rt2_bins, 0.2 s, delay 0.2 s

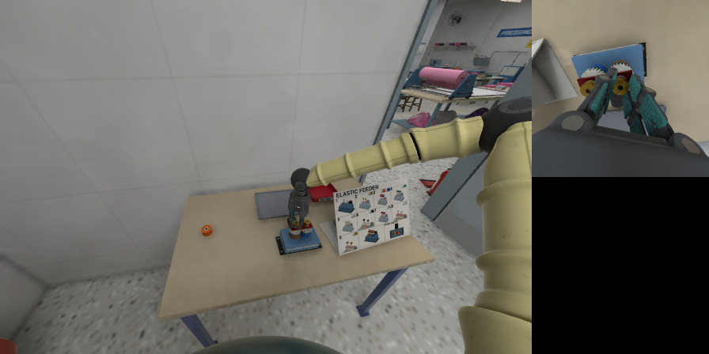R 651 -157 165, 0 0 -100, 30 95 0, 22. Camera 138 -4 783, 81 -3 -59, -4 -100 0

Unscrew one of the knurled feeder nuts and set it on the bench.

0 128 127 128 128 128 201 228
